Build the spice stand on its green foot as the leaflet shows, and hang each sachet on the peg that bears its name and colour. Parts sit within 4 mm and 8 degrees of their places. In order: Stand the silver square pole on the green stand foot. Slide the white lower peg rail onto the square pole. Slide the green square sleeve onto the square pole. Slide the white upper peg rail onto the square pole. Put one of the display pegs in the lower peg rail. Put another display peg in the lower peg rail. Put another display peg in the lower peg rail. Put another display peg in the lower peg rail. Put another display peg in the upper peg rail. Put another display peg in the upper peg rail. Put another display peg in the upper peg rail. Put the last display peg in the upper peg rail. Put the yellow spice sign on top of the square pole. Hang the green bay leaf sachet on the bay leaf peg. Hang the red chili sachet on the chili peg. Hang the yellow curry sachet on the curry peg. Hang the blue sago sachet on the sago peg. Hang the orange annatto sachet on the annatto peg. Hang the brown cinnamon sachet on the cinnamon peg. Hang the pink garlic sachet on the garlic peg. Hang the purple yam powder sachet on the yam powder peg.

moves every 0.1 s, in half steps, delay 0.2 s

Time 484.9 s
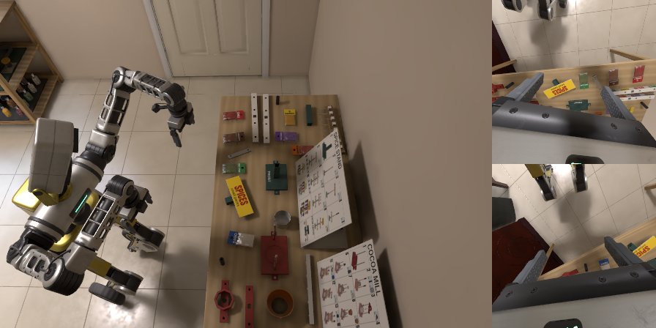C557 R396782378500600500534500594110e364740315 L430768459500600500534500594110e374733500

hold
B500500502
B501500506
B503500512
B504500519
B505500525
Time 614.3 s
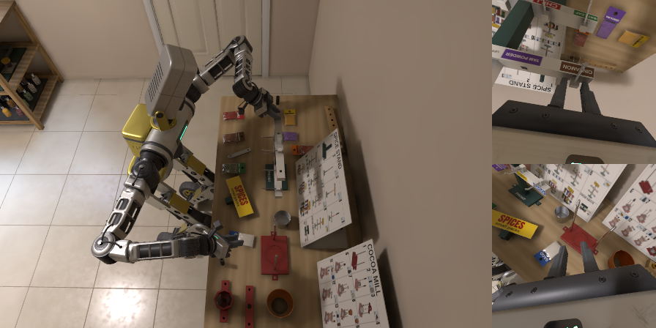C557 R482798361567566534567466434026e374776347 L524780490567574499502500600026e484749562

L470466501499502501500
L462454504
L466454511496502501500
L483462520496504501500
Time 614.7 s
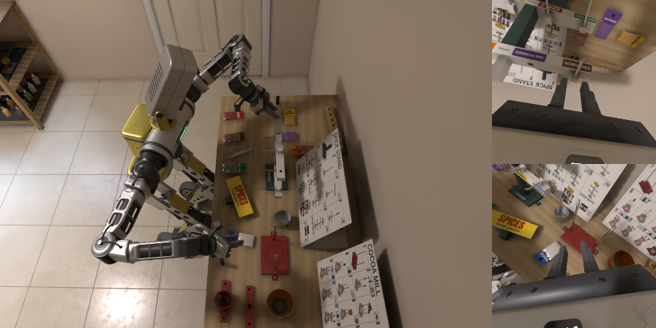C557 R482798361567566534567466434026e374776347 L519774490567575498502501600026e483747562

L508478534494506503500
L529492547494506503500
L546496559493506504500e471534556
L554496567491508503500
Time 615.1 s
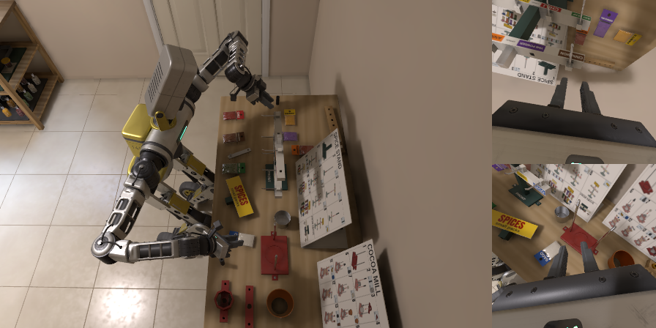C557 R482798361567566534567466434026e374776347 L518767497565575492506505600026e479749570

L552496567491508503500
L545498560491506503500
L532498541494504503500
L520498526
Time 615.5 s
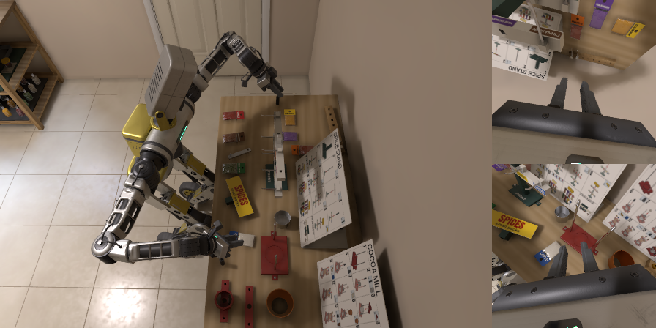C557 R482798361567566534567466434026e374776347 L529767511562576483512512599026e472757581

L508498511
L503500503
hold
hold
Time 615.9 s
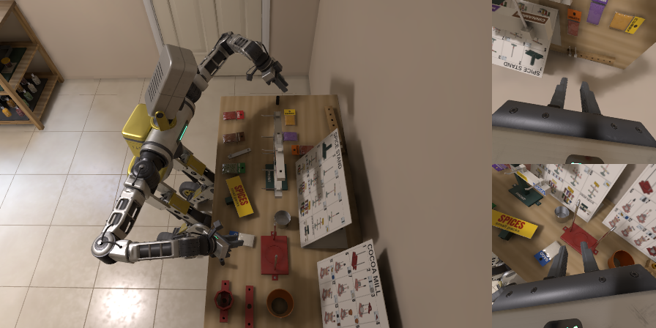C557 R482798361567566534567466434026e374776347 L532766515562577482512513598026e471759582

hold
B500500493
B500500479
L500500497500502500500 B500500465
R499500499 B500500452
R499500499 B500500442
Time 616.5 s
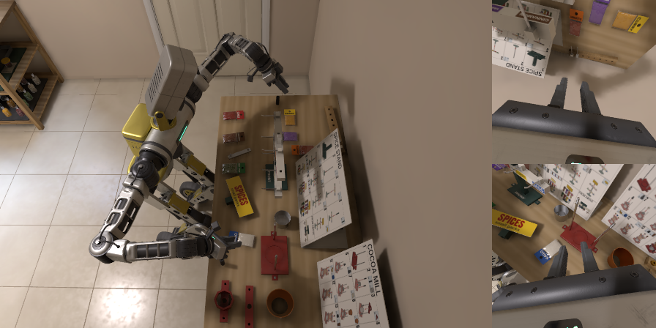C557 R477798358569566531564465431026e367776349 L534766509561577480517513598026e477759577

B500500435
R499500499 L500500497 B500500430
B500500428
B500500430
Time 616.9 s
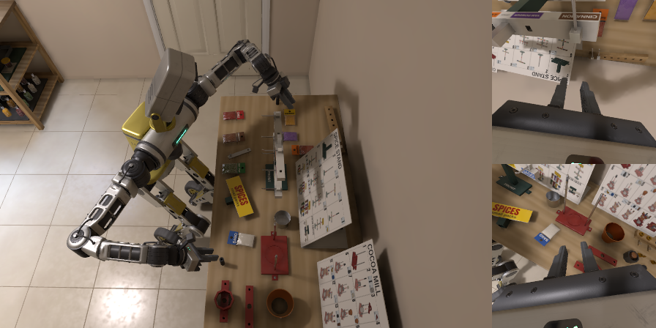C557 R454798345573566518550465421026e342776358 L537766483556577468535513593026e495759560

B500500436
B500500443
L500498503 B500500453
B500500466
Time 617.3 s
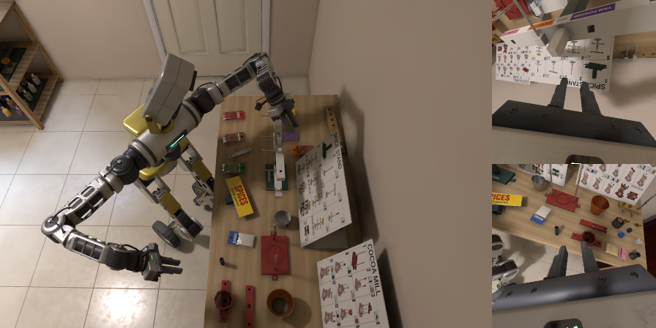C557 R425798336575566502533466412026e320776371 L536766454548577458554513584026e510759538

R501500501 B500500480
L501500501
R504500501
R503500500 L501502501
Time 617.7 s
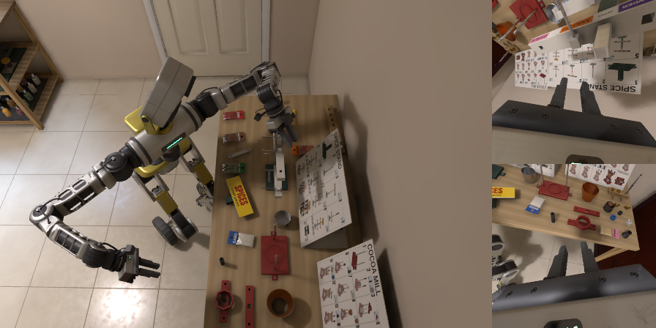C557 R412798334575566495524465409026e312776377 L533766441544577453561513578026e514759530

hold
hold
R500500500 L508504509500498500500
L518510519501496501500
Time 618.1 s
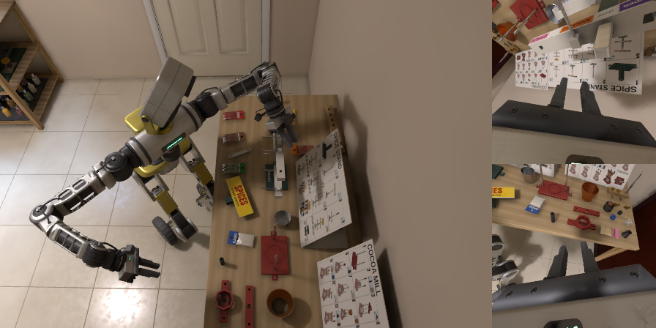C557 R413798334575566495525465409026e313776377 L534766442544577453561513578026e514759531

L536516534503492503500
L553522549504486504500
L566524562506484506500
L573522566506482506500
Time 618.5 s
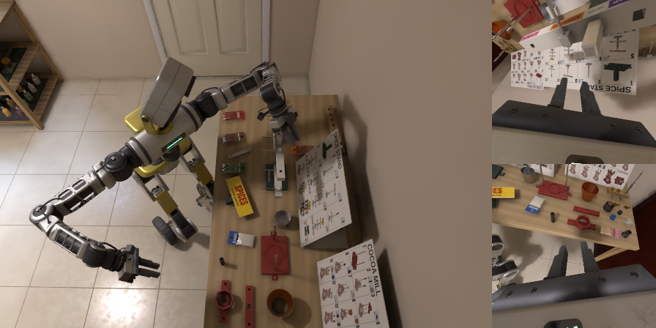C557 R413798334575566495525466409026e313776377 L539769447545578456557512581026e513762535

L577516567506482506500
L580508567506482506500
L581500566504480504500
L580498565506480503500e499496501
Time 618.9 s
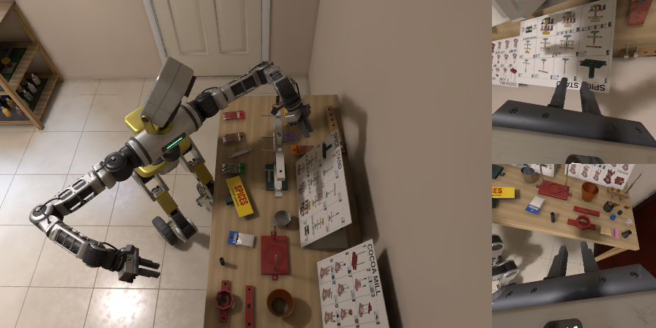C557 R413798334575566495525466409026e313776377 L556773462546582466545511589026e512766540

L578508563506480503500e499496501
L577522559504482501500
L571544556504482501500
L563562550506480503500
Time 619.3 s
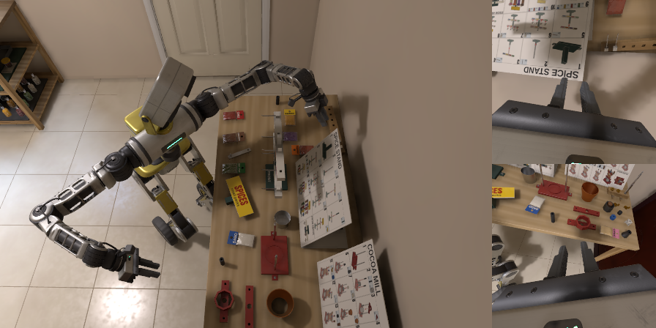C557 R413798334575566495525465409026e313776377 L574774476548584476531509595026e512766540

L553576543507480501500
L545584537506480500500
L538588533504480501500
L534590532504482501500
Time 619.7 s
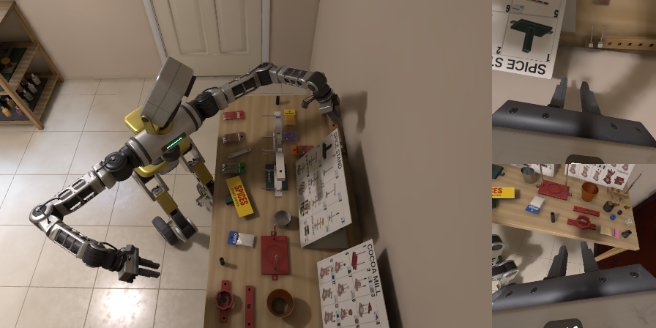C557 R413798334575566495525466409026e313776377 L587789487549586487517506598026e512770541

L532590530504482499500
L531592529504480499500
L528594526504482499500
L527594524503486500500e507508485
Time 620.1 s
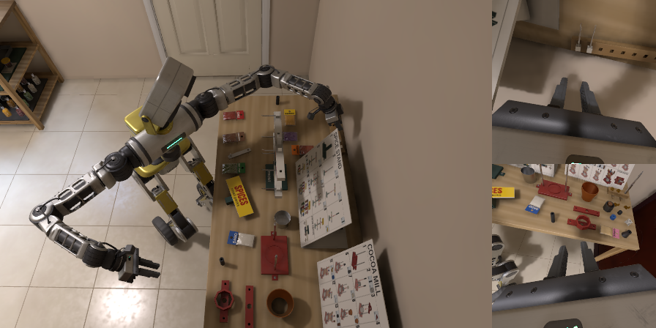C557 R413798334575566495525466409026e313776377 L595809494550587497502502600026e512774541

L522586523503492500500
L515574519501496499500
L506554511500498500500
L500532506
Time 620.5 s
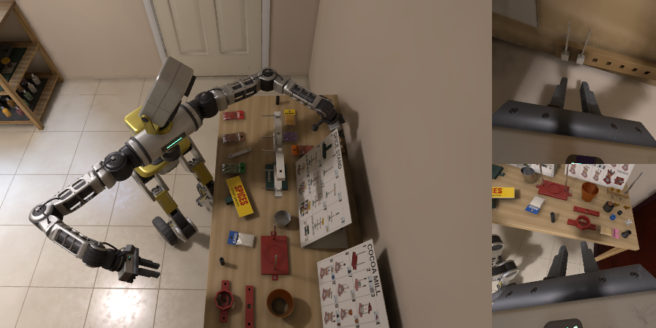C557 R413798334575566495525465409026e313776377 L600829499550586504493500600026e514776538

L499514501
hold
hold
hold
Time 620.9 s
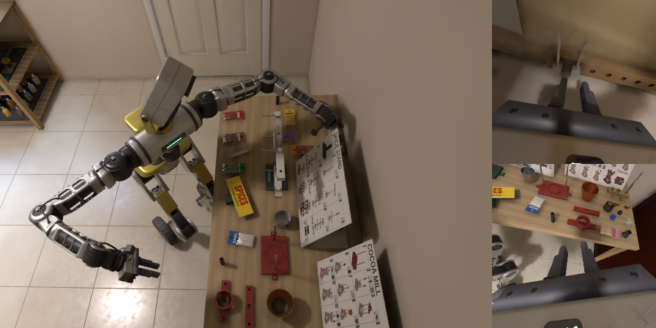C557 R413798334575566495525466409026e313776377 L600836500550587504492500600026e514777538

hold
L500506500
L501514499
L500524497500502500500
L499530499
L500526500
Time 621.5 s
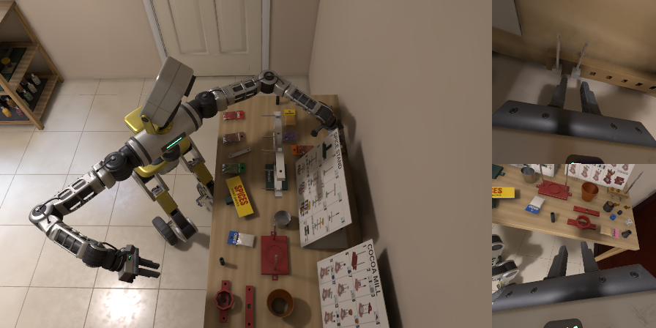C557 R413798334575566495525466409026e313776377 L601839500550587504493500600026e514778538

L500518500
hold
L500502500
L500500500500500500474
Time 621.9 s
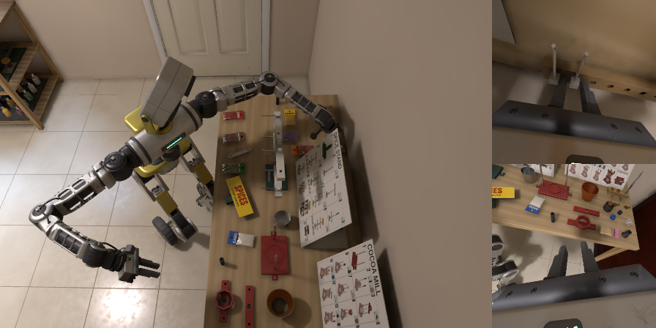C557 R413798334575566495525466409026e313776377 L600843500550587503493500600026e514779537

hold
hold
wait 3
L500488500
L500472500
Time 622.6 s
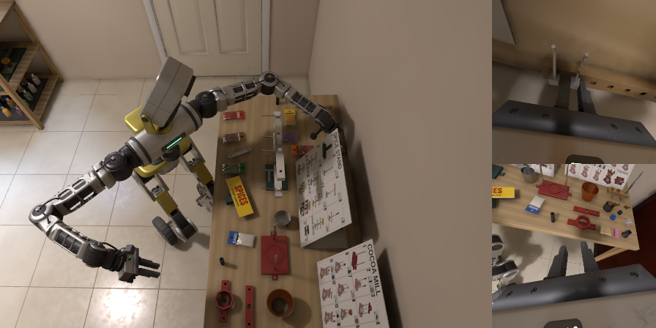C557 R413798334575566495525466409026e313776377 L600843500550587503493500600015e514779537

L499446499
L497426497
L490410496
L482404490
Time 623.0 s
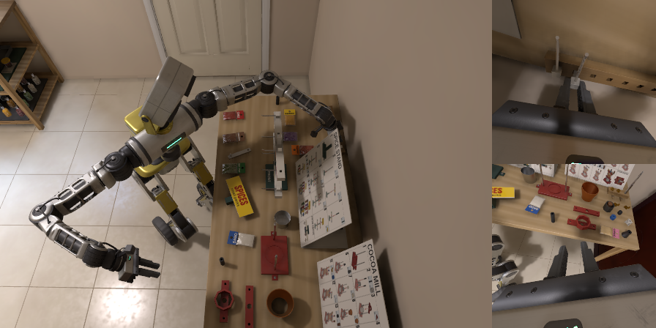C557 R413798334575566495525466409026e313776377 L600834500550586503493500600015e513777539

L473404484
L465408478500502500500
L455412474e494480506
L448418470e496480504
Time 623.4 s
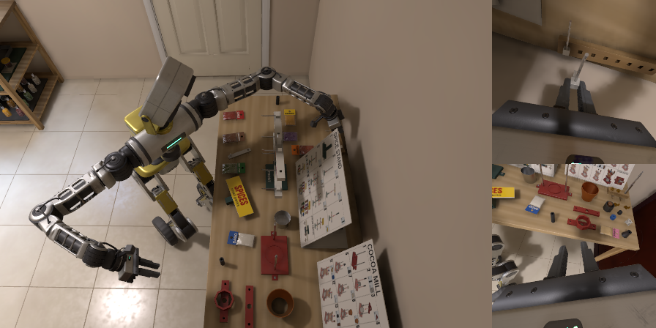C557 R413798334575566495525466409026e313776377 L595813497550586503493500600015e512774541

L442424464501502501500e499484499
L438430460e501484493
L437434453
L436440446499502501500
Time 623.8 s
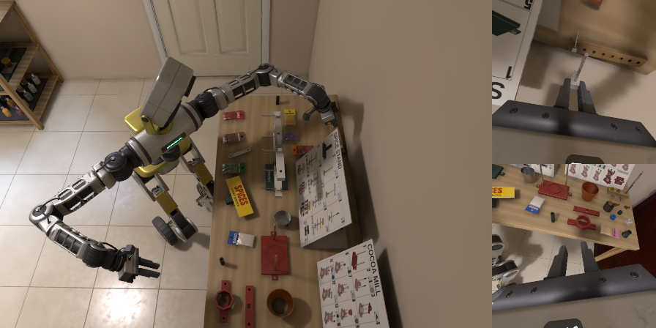C557 R413798334575566495525466409026e313776377 L583795490550586503495500600015e512769541

L437448438
L440454433500502500500
L440462424
L443470419500502500500e513466448
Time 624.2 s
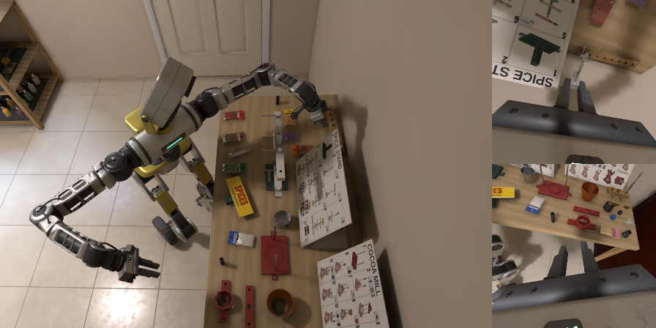C557 R413798334575566495525465409026e313776377 L569782478550586502496500600015e514765535

L447480415e511464442
L449484413500502500500
L446486413
L442488414499502501500e501466435
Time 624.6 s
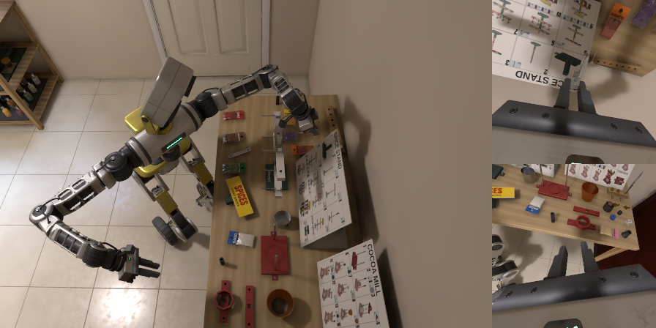C557 R413798334575566495525466409026e313776377 L557776460550586501497500600015e517757522

L437490419499504501500e491450442
L434490421e484446443
L432492424500502500500e479448439
L429496427500502500500e474450439
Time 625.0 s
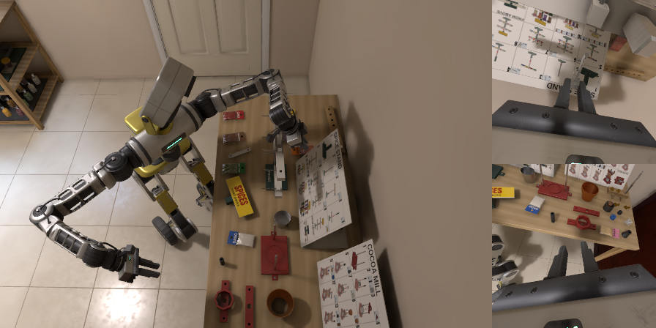C557 R413798334575566495525465409026e313776377 L545774443550587501499500600015e516751511

L431498436e471456445
L438500446e477472450
L455504466500502500500
L473508484
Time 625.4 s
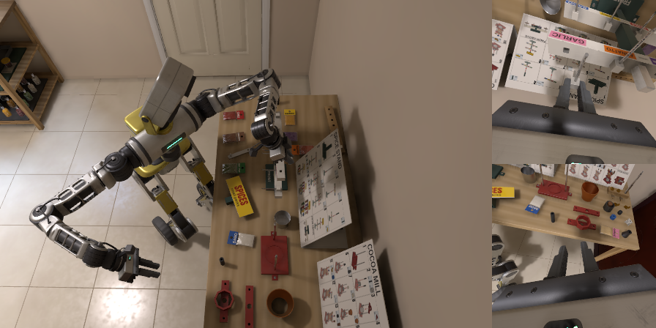C557 R413798334575566495525466409026e313776377 L528773426550586500500500600015e509738495

L487506496
hold
hold
hold
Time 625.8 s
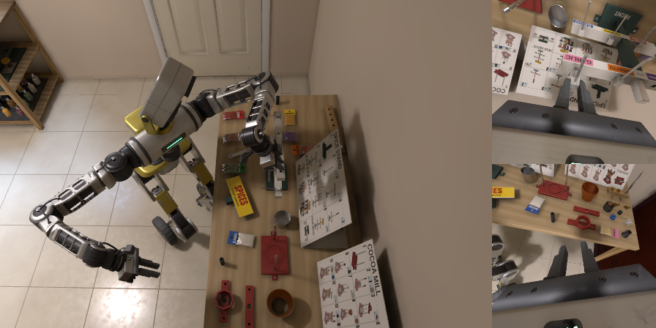C557 R413798334575566495525466409026e313776377 L523774422550586500501500600015e509738492

L501502501
L501504501499500501500
L500508500
L500512500
L501514499
